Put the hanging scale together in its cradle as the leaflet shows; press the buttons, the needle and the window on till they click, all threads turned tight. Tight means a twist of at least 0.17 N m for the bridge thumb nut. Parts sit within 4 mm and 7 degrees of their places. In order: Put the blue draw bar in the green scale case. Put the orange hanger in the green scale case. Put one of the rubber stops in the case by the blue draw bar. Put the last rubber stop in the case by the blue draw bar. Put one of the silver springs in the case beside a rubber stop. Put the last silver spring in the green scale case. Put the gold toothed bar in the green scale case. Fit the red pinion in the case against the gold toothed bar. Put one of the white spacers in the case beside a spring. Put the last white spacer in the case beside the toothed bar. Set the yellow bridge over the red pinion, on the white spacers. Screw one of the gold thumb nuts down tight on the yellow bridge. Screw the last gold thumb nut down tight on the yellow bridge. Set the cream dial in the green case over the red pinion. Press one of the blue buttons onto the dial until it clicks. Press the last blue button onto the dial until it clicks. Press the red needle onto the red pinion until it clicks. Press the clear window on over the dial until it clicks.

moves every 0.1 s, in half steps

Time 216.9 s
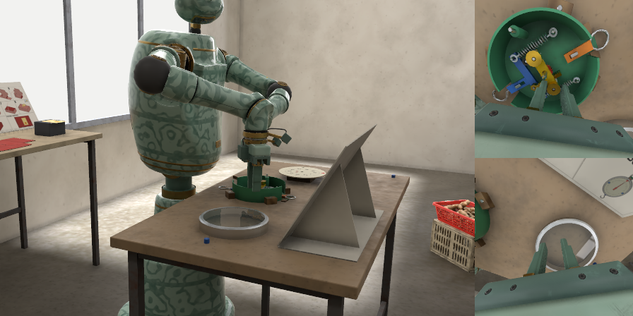C512 R513588579500600501533501406027e449510553 L515603638500600498539498408028e537533707

L501498502500502500491
hold
hold
hold
L500500500500508500494
L500500500500548500500
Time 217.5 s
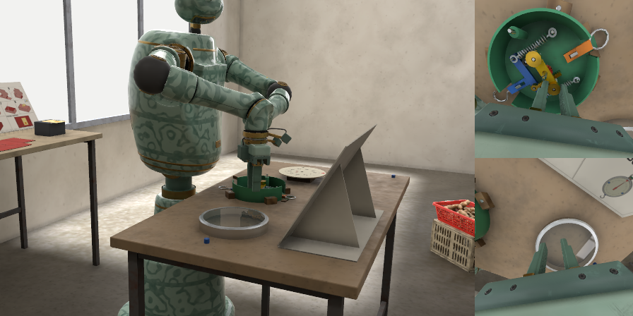C512 R513588579500600501533501406027e449510553 L515603638500600498536499407022e537533707

L500500500500594500500
L500500500499616498500
L500500500499620498500
L500500500499622498500
L500500500499622498500
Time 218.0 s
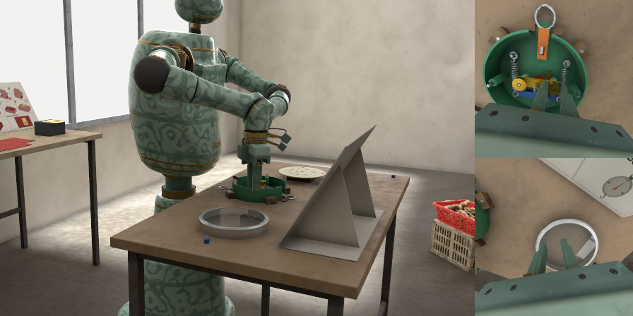C512 R513588579500600501533501406027e449510553 L515603638500600498442498418022e536535708

L500500500499620498500
L500500500500620500500
L500500500499622498500
L500500500499622498500
L498500501499622498500
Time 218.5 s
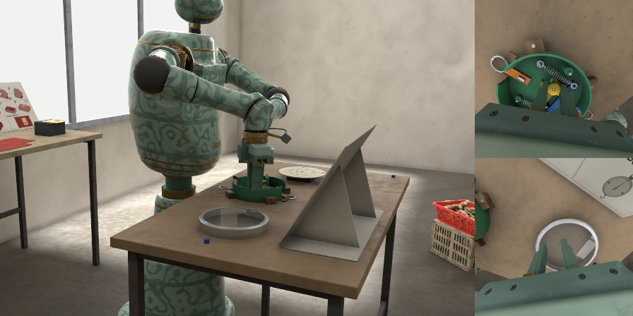C512 R513588579500600501533501406027e449510553 L515603638499600498400500504022e535538709

L498500501499620498500
L498500501499620498500
L498500501499620498500
L498500501499620498500
L498500501499620498500
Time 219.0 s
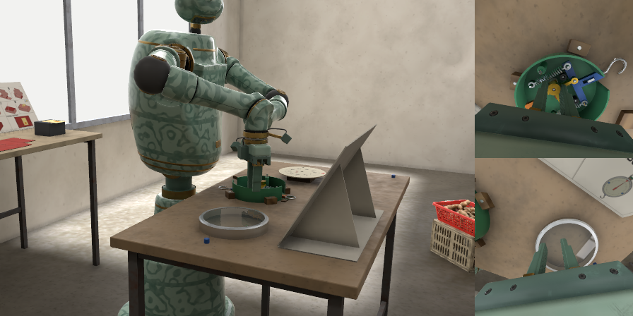C512 R513588579500600501533501406027e449510553 L515603638499600498469501595022e534540709

L498500501499622498500
L498500501499622498500
L498500501499622498500
L498500501499620498500
L498500501499622498500
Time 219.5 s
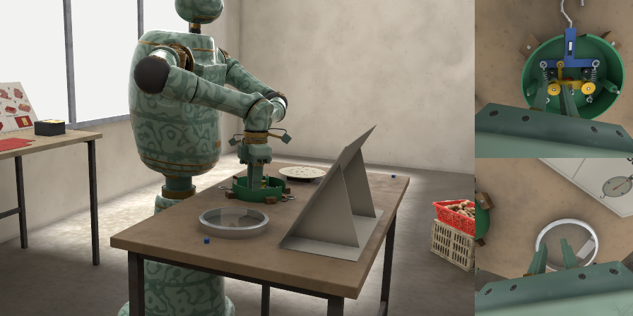C512 R513588579500600501533501406027e449510553 L515603638500600498571501570022e533542709

L498500501499622498500
L498500501500620500500
L498500501500622500500
L498500501500620500500
L498500501499612498500
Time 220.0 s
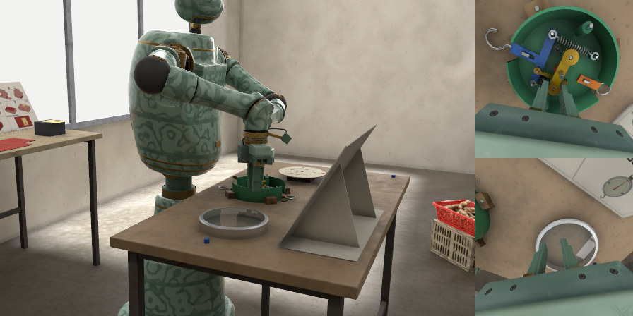C512 R513588579500600501533501406027e449510553 L515603638499600498595500468022e533543710

L498500501499572498500
L498500501500528500500
hold
L498500501500500500500
L498500501500500500510
